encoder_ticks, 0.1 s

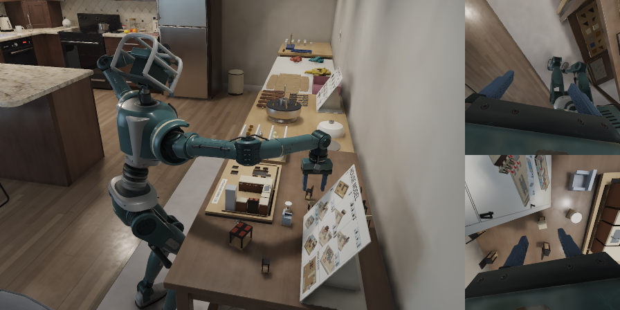R joints 114 66 -121 65 -78 86 120, 484 -542 123, 0 0 -100, -83 56 0, 60. L joints 19 120 18 123 -45 103 -142, 255 330 322, 0 0 -100, 0 -100 0, 110. Torso joints 369. Base. Camera -426 -1326 855, 49 74 -46, 84 -55 1
3349,2795,675,2791,1165,3031,3419,60,2264,3408,2249,3444,1541,3216,429,110,369,0,0,2048

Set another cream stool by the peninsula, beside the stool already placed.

3348,2795,675,2791,1165,3032,3419,58,2264,3408,2249,3444,1541,3216,429,110,369,0,0,2048
